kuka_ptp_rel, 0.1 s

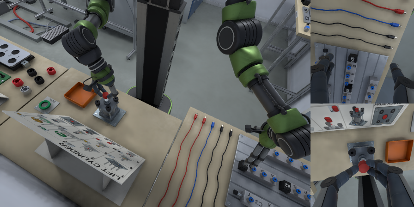R joints -20 4 97 33 -83 118, 470 -19 164, -1 -5 -100, -11 -99 5, 16, tips 0 -16 144, 12 17 146, -12 17 146. L joints 41 33 51 -27 -113 -45, 442 594 140, 0 0 -100, -100 0 0, 126, tips 0 75 145, 12 -74 147, -12 -74 147. Torso joints 845. Base. Camera 807 267 726, -56 -12 -82, -35 93 10

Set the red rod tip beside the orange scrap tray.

R: PTP_REL {A1 0.72, A2 -2.11, A3 1.92, A4 0.22, A5 -0.23, A6 -0.69}
R: GRIP(0.9)
L: PTP_REL {A1 -0.01, A2 -0.04, A3 0.09, A4 -0.01, A5 -0.05, A6 -0.01}
